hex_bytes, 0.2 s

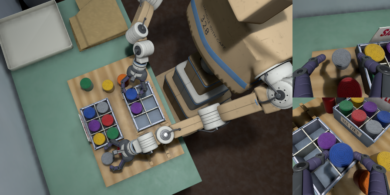R -69 1207 304, -24 76 -61, -93 0 37, 50, tips 0 -33 146, 0 33 146. L -164 1207 14, -71 67 -23, -31 0 95, 70, tips 0 44 146, 0 -43 147. Base. Camera 1315, 0 97 23, 100 0 0

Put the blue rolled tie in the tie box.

7628058B8800800800B8A800800800800800800800800800800800800701800800800800800800800800800
